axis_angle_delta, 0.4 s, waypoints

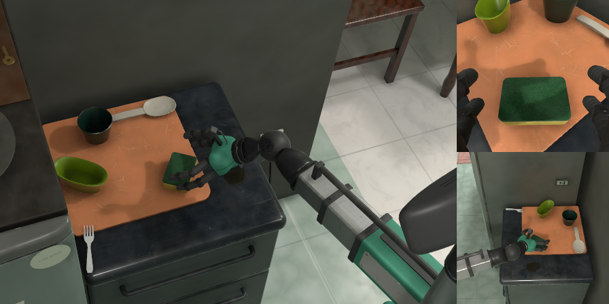R 295 767 81, -15 82 -55, 98 18 0, 114, tips 18 -65 147, 18 65 147, -18 65 147, -18 -65 147. Camera -666 344 1534, 57 19 -80, 40 -91 7

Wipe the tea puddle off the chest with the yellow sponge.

position: 0.0 0.1 -1.3; rotation: -0.98 -0.18 0.01 3.7; gripper: 11.4; thumb: 0.0 -0.1 0.0; index: 0.0 0.0 0.0; middle: 0.0 0.0 0.0; ring: 0.0 0.0 0.0
